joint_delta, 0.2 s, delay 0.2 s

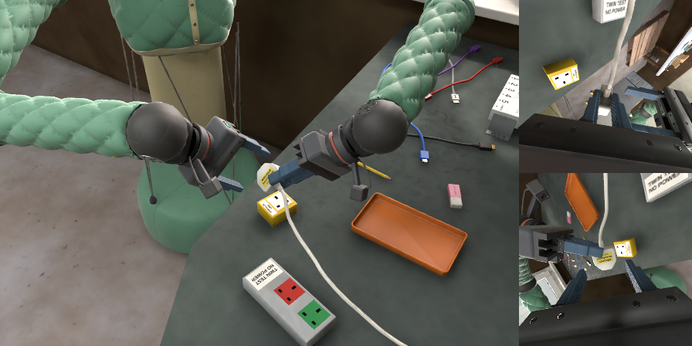R joints 79 25 -73 85 114 -73 36, 823 95 177, -24 66 -71, 24 -67 -71, 70. L joints 93 47 -100 89 142 -64 35, 829 150 142, -20 -75 -63, 24 -66 71, 20. Torso joints 584. Camera 1445 14 769, -71 11 -69, 18 98 -3

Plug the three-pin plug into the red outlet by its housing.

R499498499499498502501500 L500500500500500500500480
